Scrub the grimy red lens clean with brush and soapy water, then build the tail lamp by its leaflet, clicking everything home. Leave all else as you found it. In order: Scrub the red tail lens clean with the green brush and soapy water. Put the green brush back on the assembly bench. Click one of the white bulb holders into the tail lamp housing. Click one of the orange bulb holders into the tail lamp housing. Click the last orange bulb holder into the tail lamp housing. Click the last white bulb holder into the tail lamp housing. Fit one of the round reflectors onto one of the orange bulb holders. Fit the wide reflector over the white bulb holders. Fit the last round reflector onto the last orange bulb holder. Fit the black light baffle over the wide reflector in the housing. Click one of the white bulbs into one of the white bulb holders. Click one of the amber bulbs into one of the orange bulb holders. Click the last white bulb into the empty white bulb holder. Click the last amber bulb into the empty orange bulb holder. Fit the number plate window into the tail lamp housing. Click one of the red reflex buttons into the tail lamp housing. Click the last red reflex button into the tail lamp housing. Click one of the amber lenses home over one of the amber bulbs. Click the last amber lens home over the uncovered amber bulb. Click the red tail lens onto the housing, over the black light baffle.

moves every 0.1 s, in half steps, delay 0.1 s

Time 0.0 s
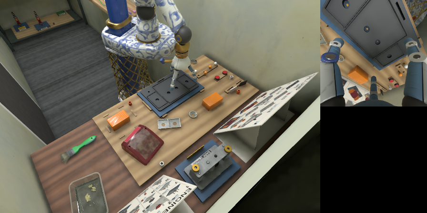C551 R521671432500600501553500585142t500418647i571541647m429541647e478554473

hold
R494496495500510500500t500506500i495497500m505497500
R481488489500526500500t500512500i490494500m510494500
R468478482500544500500t500511500i490494500m510494500
R458472477500558500500t500509499i491495499m509495499
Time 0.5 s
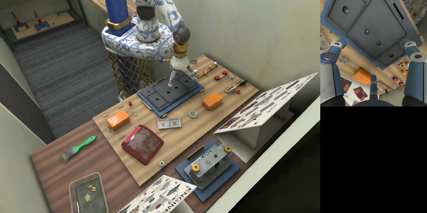C551 R517668430500600501571500570124t500430647i561535647m439535647e477552475

R452468475500566500500t500506500i491495500m509495500
R448468472500568500500t500505500i490495500m510495500
R449468471502570501500t500506500i490494500m510494500
R449468471502570501500t500507500i490494500m510494500
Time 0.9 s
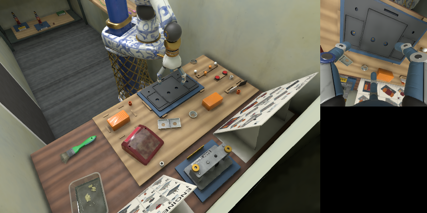C551 R508662424500600501595500533105t500436647i551530647m449530647e476549479

R451468472499570502500t500508500i490494500m510494500
R450468474499568502500t500508500i490494500m510494500
R451468472502568501500t500508500i490494500m510494500
R453470473502566501500t500508500i490494500m510494500
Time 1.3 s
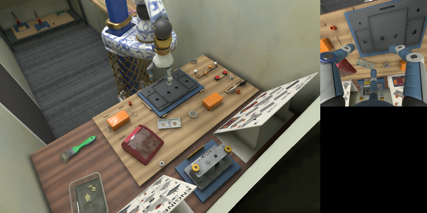C551 R496655418500600502597501476077t500447647i538522647m462522647e475548482

R460474476500556500500t500509500i496497500m504497500
R470480483499542502500t500510500i496498500m504498500
R481488489499524502500t500511500
R491494496500510500500t500509498i485492496m515492496
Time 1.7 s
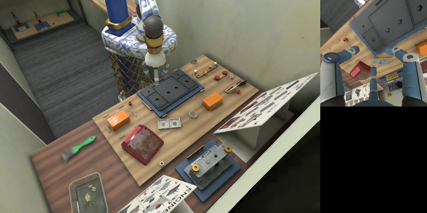C551 R490651414500600501587501451062t500459647i533519647m467519647e475548482

R497498500500502500500t500502500i499500500m501500500
R502500501t500504499i497498499m503498499
Rt500501501i506503502m494503502
Ri504502501m496502501 B500498499
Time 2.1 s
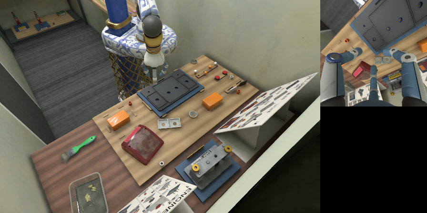C551 R491651415500600501587501451055t500463646i530517646m470517646e475548482

B501492495
Ri502501500m498501500 B502483490
B502475484
B502468479
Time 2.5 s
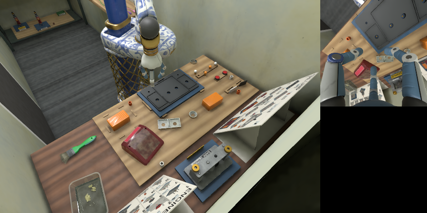C551 R483651407499600501585501448059t500463647i532519647m468519647e470548477

B503461475
R498500499 B504455472
B504450469
B503447467
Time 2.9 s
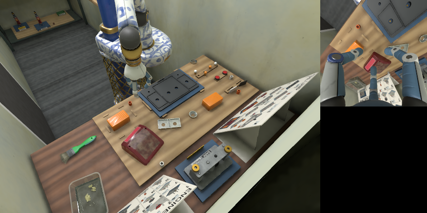C551 R466651391500600501581501442059t500463647i532519647m468519647e457548460

B503444465
B504443465
B504443465
B504445466
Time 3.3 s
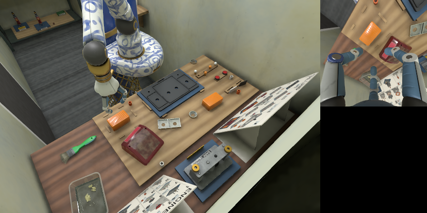C551 R439651371500600501575501434059t500463647i532519647m467519647e438548441

B503448467
B503453470
B503458473
B503463477
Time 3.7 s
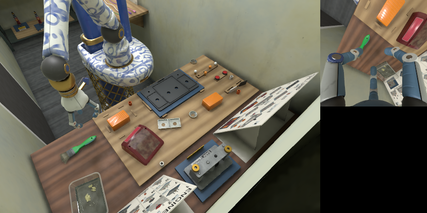C551 R413651355500600501568501427059t500463647i532519647m467519647e420548426

B503470482
B502479487
B501487492
hold
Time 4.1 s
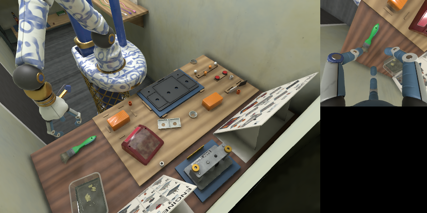C551 R403651350500600501565501424059t500463647i532519647m467519647e411548419

hold
hold
hold
hold
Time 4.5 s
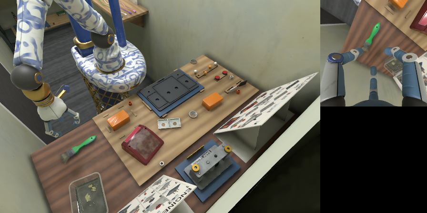C551 R403651350500600501565501424059t500463647i532519647m467519647e411548419

hold
hold
R500504500
R500512500e500512500
R500524500e500528500
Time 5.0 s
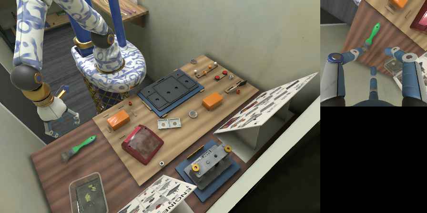C551 R403652350500600501565501424059t500463647i532519647m467519647e411548419

R500538500e502540501
R500548500e498544499
R500554500e498546496
R500548500e500544497
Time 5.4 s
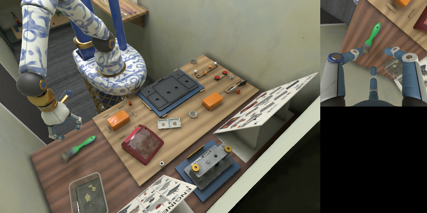C551 R403662350500600501565501424059t500463647i532519647m467519647e410558418

R500542500e500542500
R500540500e500542500
R500542500e500542500
R500542500e500542500
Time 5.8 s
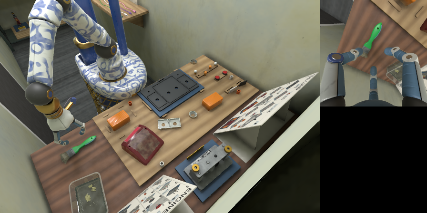C551 R403670350500600501565501424059t500463647i532519647m467519647e410567418

R500542500e500542500
R500540500e500542500
R500540500e502542501
R500540500e502542501
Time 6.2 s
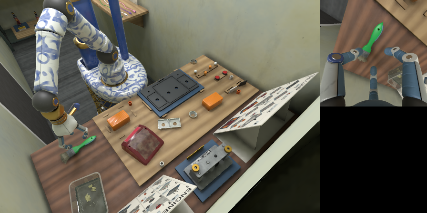C551 R403679350500600501565501424059t500463647i532519647m467519647e410576418

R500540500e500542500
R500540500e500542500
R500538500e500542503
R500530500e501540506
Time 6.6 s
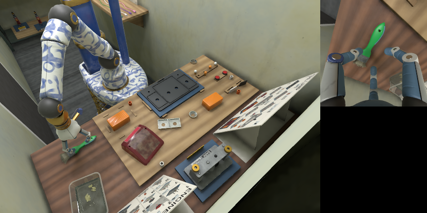C551 R403688350500600501565501424059t500463647i532519647m467519647e410584418

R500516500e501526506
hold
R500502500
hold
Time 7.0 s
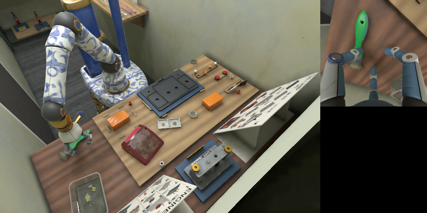C551 R403691350500600501565501424059t500463647i532519647m467519647e411588419

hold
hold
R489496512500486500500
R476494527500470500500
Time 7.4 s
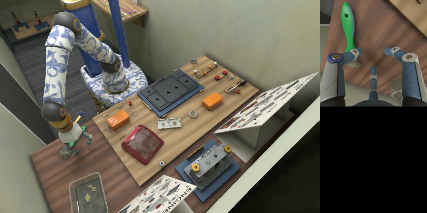C551 R402691351500600501568501427059t500463647i532519647m467519647e410587420

R463496540500456500500
R460502545500450500500
R467512538500458500500
R478518524500472500500
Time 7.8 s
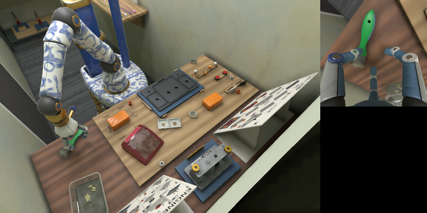C551 R395691358500600501586500449059t500463647i532519647m467519647e409585426

R489514512502486501500
hold
hold
hold
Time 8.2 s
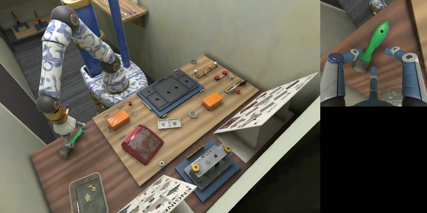C551 R393693360500600501591501458059t500463647i532519647m467519647e408585426

R501520498501500498500
R500538497
R498536499
R500522500
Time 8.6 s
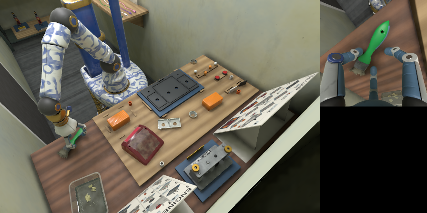C551 R393699360500600502591500458059t500463647i532519647m467519647e406587423

R502512501
hold
hold
Rt500505500i496498500m504499500
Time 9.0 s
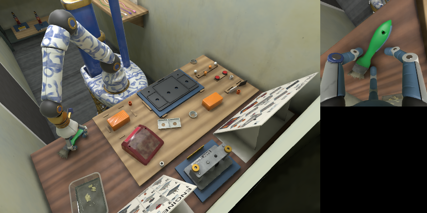C551 R393699360500600501591500458058t500463647i532518646m468518646e406587423

hold
Rt500505500
R500506500t500505500i496498500m504498500
Rt500506499i496498500
R500506500i496498500m504498500
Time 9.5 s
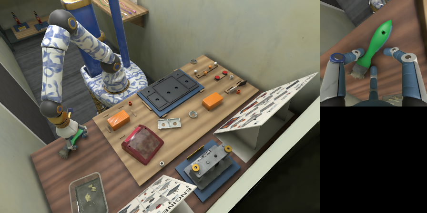C551 R393699360500600501591500458052t500467647i529517646m470517646e406587422

Rt500506500
Rt500504500i496498500
Rt500504500i496498500m504498500
Rt500505500i496498500
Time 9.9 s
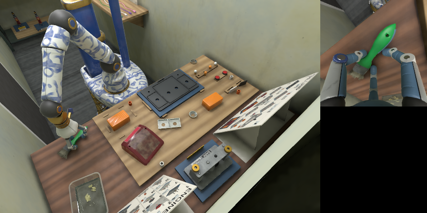C551 R393699360500600501591500458044t500473647i527515646m472516646e406587422

Ri496498500
Rt500504500i496498500m503498500
Rt500505500i496498500m503498500
Rt500500499i496497500
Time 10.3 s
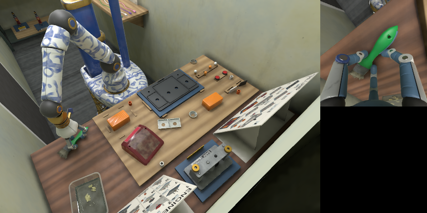C551 R393699360500600502591501458038t500477647i523514647m474515646e406587422

Ri496497500m503498500
Rt500499500i496497500m503497500
Rm504498500
Ri495498500
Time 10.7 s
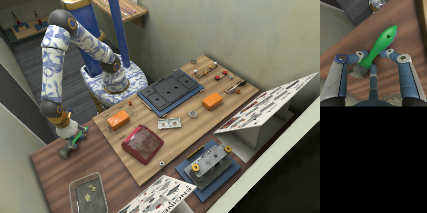C551 R393699360500600502591500458035t500475647i521512647m476514646e406587422

Ri495497500m504498500
Ri495497500m504498500
Ri495497500m504498500
Ri495497500m504498500
Ri495497500m505497500
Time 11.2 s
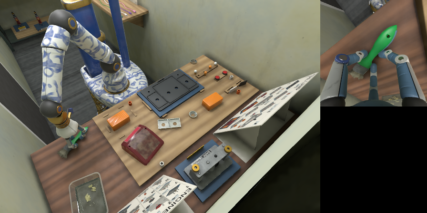C551 R393699360500600502591500458032t500475647i518511647m478513647e406587422

Ri495497500
Ri495496500m505497500
Rt500500499i494496499m505497499
Ri494496499m505497499
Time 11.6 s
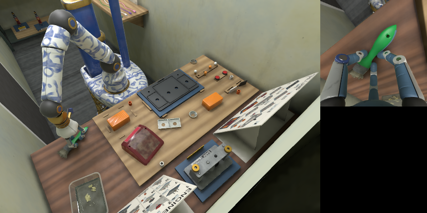C551 R394699360501600501591500458028t500474647i515509648m480511647e406587423

Ri494496499m505497499
Rm504497500
Rt500501500i495496500m504498500
Rm504498500
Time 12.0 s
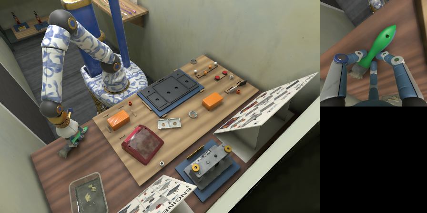C551 R394699360501600502591500458022t500473647i511508647m486508647e406587422

Rm504497500
Ri494495499m504497500
Rm504497500
Ri494496499m505497500
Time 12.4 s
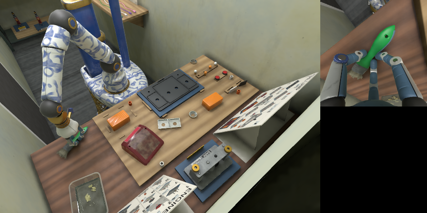C551 R394699360501600502591500458017t500472647i508506647m490506647e406587422

Rt500503499i498498499m501499499
Rt500517493i482488487m517490488
Rt500530484i468480470m530482472
Rt500538477i462476456m537478459
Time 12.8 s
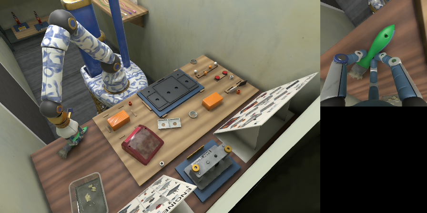C551 R393700360501600502591500458012t500474646i505505646m493504646e406587422

Ri463476458
R501494498498500499500i464477458
R501474498
R501444498
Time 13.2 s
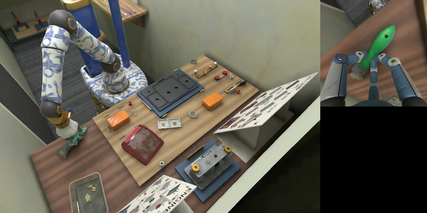C551 R393698360501600501591500458009t500475646i504505645m494504645e406587423

R501418498500502500500
R504404495503504500500
R508396489504508498500
R516398477506516495500
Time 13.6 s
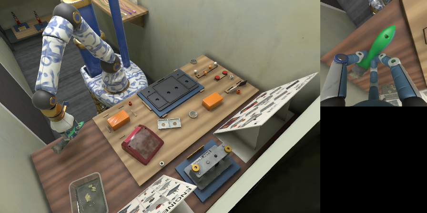C551 R394678359501600502589500455009t500476646i504505645m494504645e411583430

R525404466511526491500
R534428450517536487500
R546456437520546482500
R550482428520552480500
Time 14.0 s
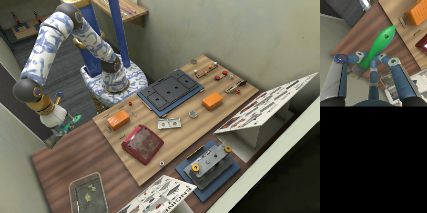C551 R400663351509599510578499438009t500476646i504505645m494504645e410587421

R551496423519554477500
R549502422516556475500e470560422
R547506421513556472500e473558431
R543506420509556470500
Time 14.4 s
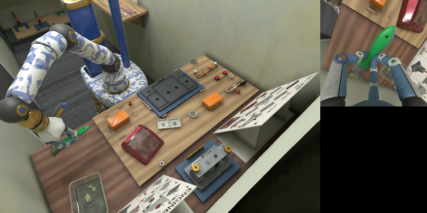C551 R411662336530594515548499412009t500476646i504505645m494504645e405599405

R541504419507556470500
R537504418502556470500
R535504417499556470500
R534504416498556469500
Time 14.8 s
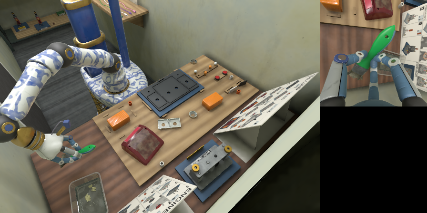C551 R421662316554584501505497400009t500476646i504505645m494504645e402608396

R533504413495556469500
R530504411491554471500
R528504409490554473500
R530504411487552473500
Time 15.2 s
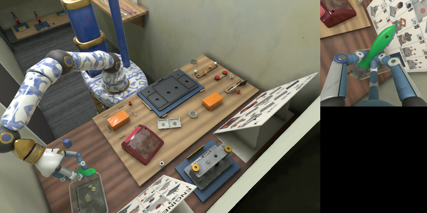C551 R429662297565571474467496406009t500476646i504505645m494504645e401612393

R529504412485552477500
R523506423485546479500
R518508441488536486500
R511508464491522491500
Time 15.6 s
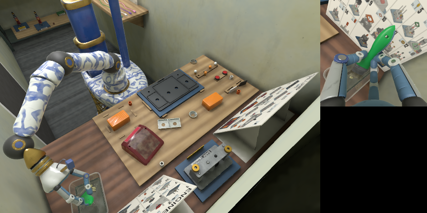C551 R434663281563559448439495421009t500476646i504505645m494504645e402612393

R506504485
R501502496498504499500
hold
hold
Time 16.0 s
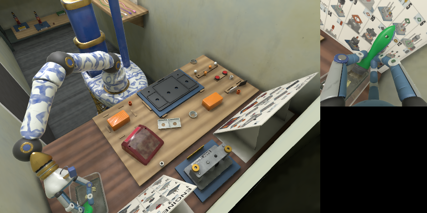C551 R434663279561556445435495424009t500476646i504505645m494504645e402611393

R500520500496500499500
R500538500494500498500
R498552499
R500554500498498499500
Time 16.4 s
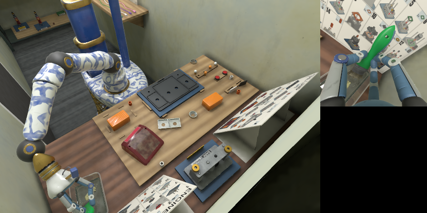C551 R434670278562554443435494424009t500476646i504505645m494504645e400613392

R500550500
R500540500
R499530502
R499524502
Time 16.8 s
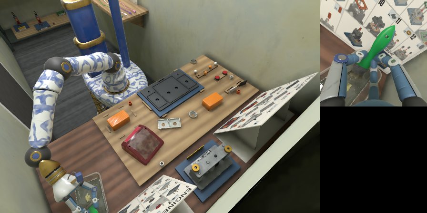C551 R435679279562554443436494423009t500476646i504505645m494504645e398617391

R500514500
hold
hold
hold
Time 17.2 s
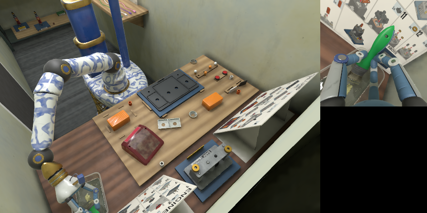C551 R435681278562554443436494423009t500476646i504505645m494504645e397618390

hold
hold
R500480500
R500456503
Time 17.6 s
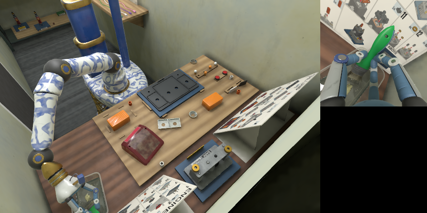C551 R434680278562554443436494423009t500476646i504505645m494504645e398618390

R506428509500498500500
R515414521502496501500
R533426543504490505500
R550452568505484506500
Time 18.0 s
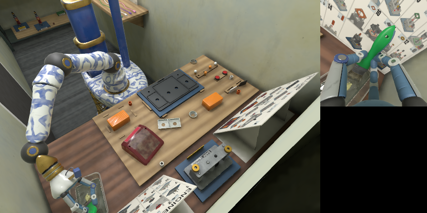C551 R437666282563555445437494422009t500476646i504505645m494504645e402608396

R559478582505480506500
R564492589507480507500
R566498590507480507500
R566500590507478507500
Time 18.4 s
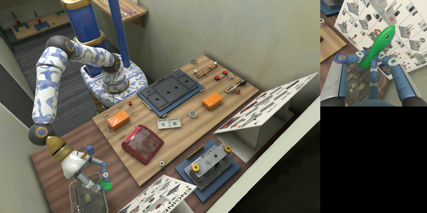C551 R449661299566560456448494415009t500476646i504505645m494504645e406597406

R564500589507478507500
R566500590507478507500
R566498590506478509500e524470542
R566498590506478509500
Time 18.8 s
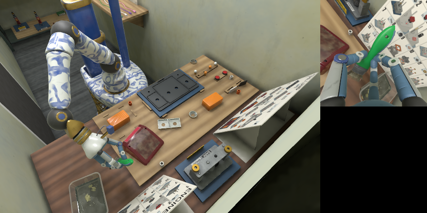C551 R464661321568566469464494407009t500476646i504505645m494504645e411590415

R566500590506478509500
R566500590506478509500
R564500589506478509500
R564500589506478509500
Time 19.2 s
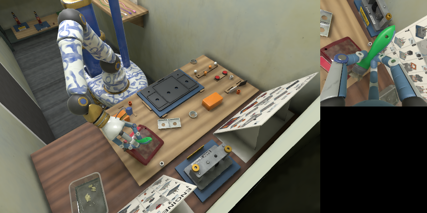C551 R477661340567572482478496402009t500476646i504505645m494504645e418584424

R566504587505480511500
R560506581503482510500
R548510564503484507500
R532514545502488504500
